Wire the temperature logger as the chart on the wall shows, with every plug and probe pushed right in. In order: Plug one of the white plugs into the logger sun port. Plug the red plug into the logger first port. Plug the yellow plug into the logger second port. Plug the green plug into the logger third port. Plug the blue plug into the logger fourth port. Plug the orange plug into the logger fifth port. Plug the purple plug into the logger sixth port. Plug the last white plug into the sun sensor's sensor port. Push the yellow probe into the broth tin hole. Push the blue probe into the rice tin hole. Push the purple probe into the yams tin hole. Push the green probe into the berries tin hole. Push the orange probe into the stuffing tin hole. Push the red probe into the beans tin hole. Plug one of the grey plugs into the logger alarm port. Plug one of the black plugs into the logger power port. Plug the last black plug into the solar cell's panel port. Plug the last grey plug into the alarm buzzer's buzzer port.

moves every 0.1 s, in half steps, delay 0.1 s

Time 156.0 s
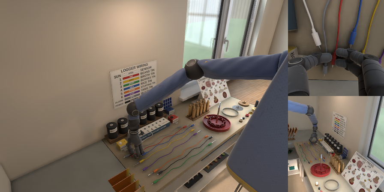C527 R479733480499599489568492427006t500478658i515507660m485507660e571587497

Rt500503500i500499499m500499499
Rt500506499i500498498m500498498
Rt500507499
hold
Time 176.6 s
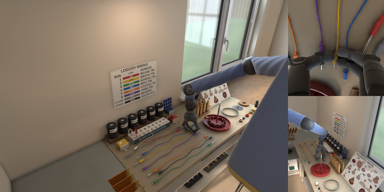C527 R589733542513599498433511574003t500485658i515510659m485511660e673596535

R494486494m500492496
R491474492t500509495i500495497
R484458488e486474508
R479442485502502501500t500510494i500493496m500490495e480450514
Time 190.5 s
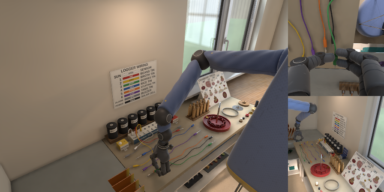C527 R516714438484599501546508411001t500486659i515508660m485512660e587575514

R504462563492584528500e586516552
R501474568489586531500
R497486571485586533500
R496492572481586535500e606556538
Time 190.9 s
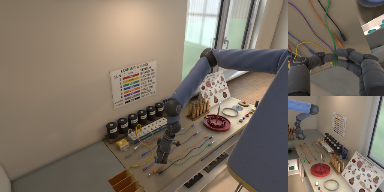C527 R516707452467594510484505401001t500486659i515508660m485512660e607581524

R495494574479584539500e612558535
R495494574475582541500e622566529
R495496574471580544500e634576522
R497496575468576546500e641576515
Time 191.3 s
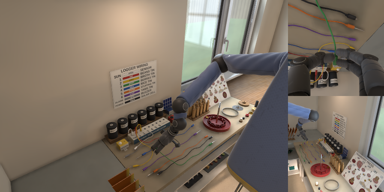C527 R515705468451585520431477431001t500486659i515508660m485512660e631594530

R497496575466572549500e640570507
R497494575462570552500e634566499
R497494575458568554500e623562490
R496494577457564556500e609562482
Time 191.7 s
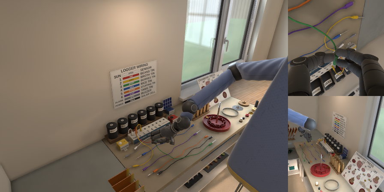C527 R513704485437572529422439486001t500486659i515508660m485512660e657609530

R496494577453560558500e597564474
R496496577452556560500e587568468
R496496577450552561500e577570462
R497496575447548564500e565570458
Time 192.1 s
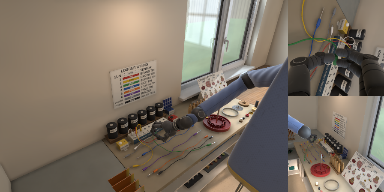C527 R512703502426557536458419541001t500486659i515508660m485512660e675622524

R497496575446544566500e556568454
R494498576444540566500e545568452
R491500576442536565500e532568451
R484504572442530565500e515568451
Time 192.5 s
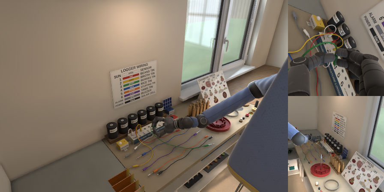C527 R510702519417537542512440579001t500486659i515508660m485512660e684636515

R474508566445524565500e494570448
R465516558453518558500e474570447
R456522546465512551500e453568446
R455524532477508538500e445556455
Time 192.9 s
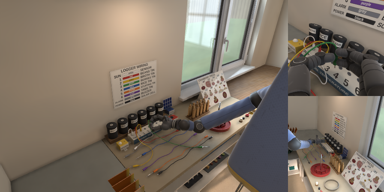C527 R504704533412517545543487589001t500486659i515508660m485512660e679649504

R461520518
R473510510499502506500
hold
hold
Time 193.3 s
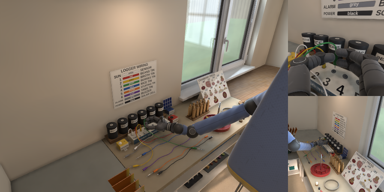C527 R497707537412509546546499589001t500486659i515508660m485512660e673654501

R499498497
hold
R497504498503502499500
R492514498504502500500
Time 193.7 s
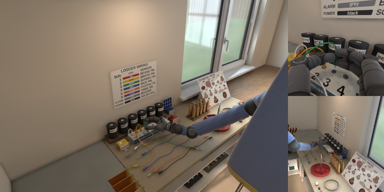C527 R497707538412509546546499589001t500486659i515508660m485512660e672654500

R489520496504500500500
R490518497
R495514501
R496512502
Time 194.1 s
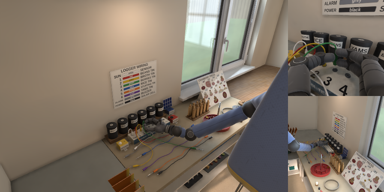C527 R495712537412508546546497589001t500486659i515508660m485512660e669657498

R497508498e489502498
R499506497e491500499
R502506497e495502497
R503510495e496504495
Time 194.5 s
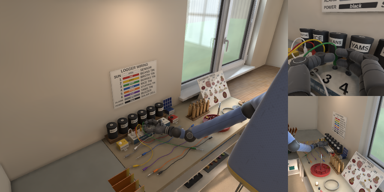C527 R494714538412507547547497588001t500486659i515508660m485512660e668657497

R503512495e496506495
R503516495e496506495
R504514493
R506516494
